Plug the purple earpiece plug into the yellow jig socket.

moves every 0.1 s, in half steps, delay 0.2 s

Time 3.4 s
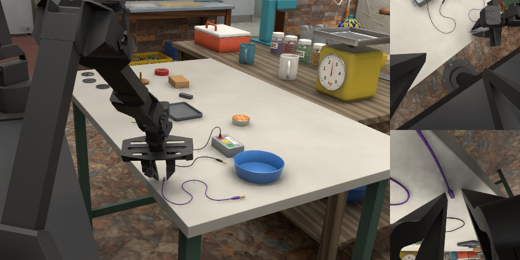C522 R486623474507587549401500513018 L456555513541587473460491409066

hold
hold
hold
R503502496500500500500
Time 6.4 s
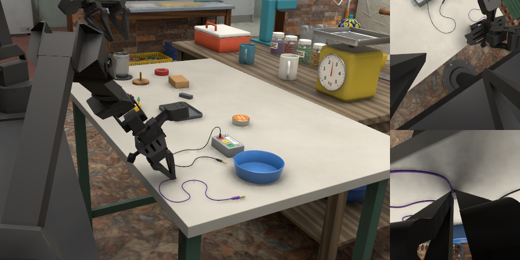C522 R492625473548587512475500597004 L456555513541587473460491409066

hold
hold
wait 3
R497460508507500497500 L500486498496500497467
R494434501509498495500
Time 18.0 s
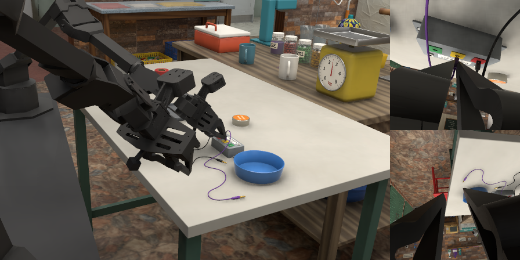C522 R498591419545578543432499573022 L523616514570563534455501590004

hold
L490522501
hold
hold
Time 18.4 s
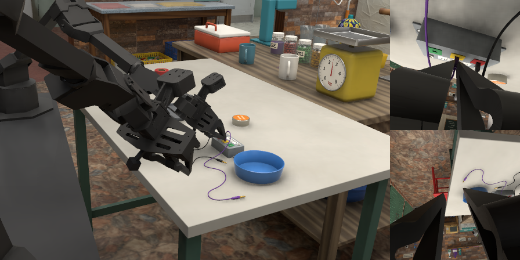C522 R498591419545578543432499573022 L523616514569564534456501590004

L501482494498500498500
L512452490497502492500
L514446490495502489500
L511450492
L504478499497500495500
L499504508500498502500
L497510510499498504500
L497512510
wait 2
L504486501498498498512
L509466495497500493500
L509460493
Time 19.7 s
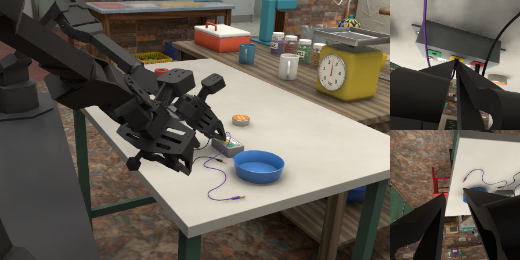C522 R498591419545578543432499573022 L523617514569564534456501590004

hold
L505454491
L498448488
L483436479
L464418471
L445396460
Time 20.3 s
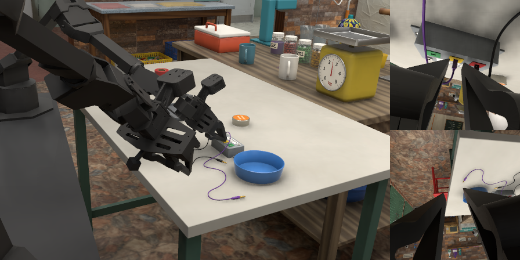C522 R498591419545578543432499573022 L522617514569564534456500590016

L430384453
L420378452
L419382456
L436398467
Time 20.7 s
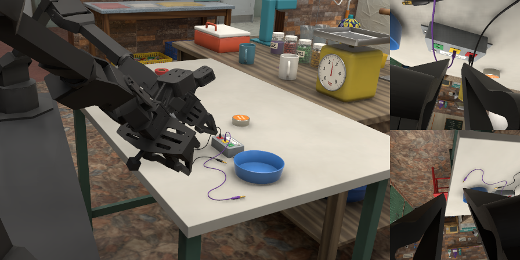C522 R498591419545578543432499573022 L514610510569564534456500590016

L455418477
L477440491
L490452499
hold
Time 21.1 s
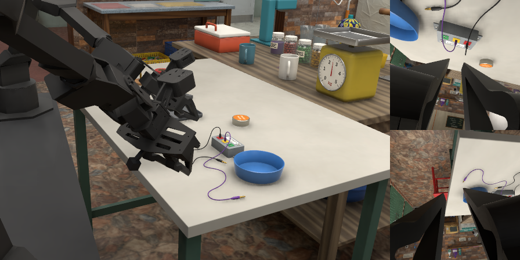C522 R498591419545578543432499573022 L503598503570563534456500590016

L500460498495500493500
L500460498
hold
hold
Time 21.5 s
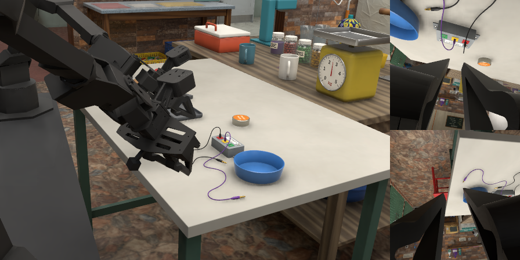C522 R498591419545578543432499573022 L501597503569564534456500590016

L503458496
hold
hold
hold
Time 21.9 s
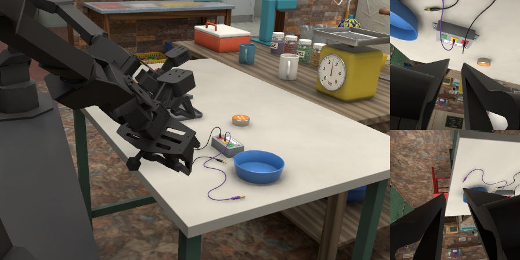C522 R498591419545578543432499573022 L501598504569564534456500590016

hold
hold
hold
hold
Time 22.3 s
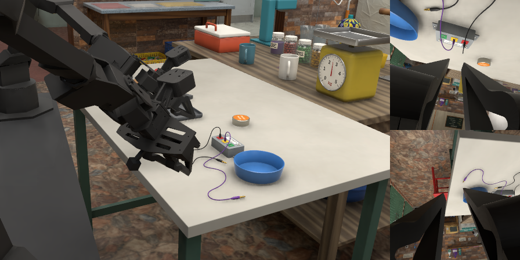C522 R498591419545578543432499573022 L501598504569564534456500590016

done
